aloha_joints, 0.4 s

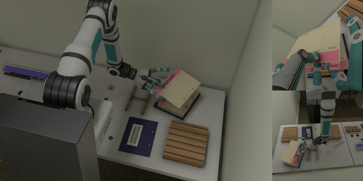R joints -2 70 94 -88 69 -7, 585 -212 139, 10 -93 -36, 15 37 -92, 0, tips 0 -4 144, 89 -29 145, 5 6 148, -6 7 147, -90 -29 145. Torso joints 836. Base. Camera -487 -351 1135, 70 18 -69, 27 -96 2
[-0.040, 1.221, 1.633, -1.530, 1.196, -0.120, 0.00, 0.000, -0.004, 0.144, 0.089, -0.029, 0.145, 0.005, 0.006, 0.148, -0.006, 0.007, 0.147, -0.090, -0.029, 0.145, 0.836, 0.000, 0.000, 0.000]

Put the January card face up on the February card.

[-0.031, 1.385, 1.480, -1.624, 1.229, -0.211, 0.19, 0.000, 0.022, 0.122, 0.089, -0.029, 0.145, -0.014, -0.020, 0.121, 0.013, -0.019, 0.122, -0.090, -0.029, 0.145, 0.836, 0.000, 0.000, 0.000]
